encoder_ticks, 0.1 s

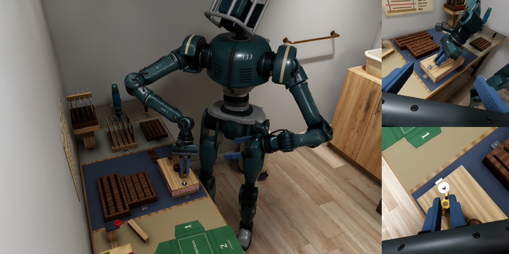R joints 73 37 -109 112 33 -59 -102, 449 -93 91, 48 16 -86, 32 -95 1, 15. L joints 27 37 -22 103 -77 79 -63, 432 106 264, -4 -91 -42, -100 7 -5, 110. Torso joints 493. Base. Camera 1362 322 980, -77 -32 -55, -38 92 -1
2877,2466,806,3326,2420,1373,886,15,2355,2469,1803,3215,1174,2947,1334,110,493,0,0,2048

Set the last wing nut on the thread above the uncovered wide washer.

2880,2460,808,3312,2428,1379,879,0,2355,2469,1803,3216,1174,2947,1334,110,493,0,0,2048
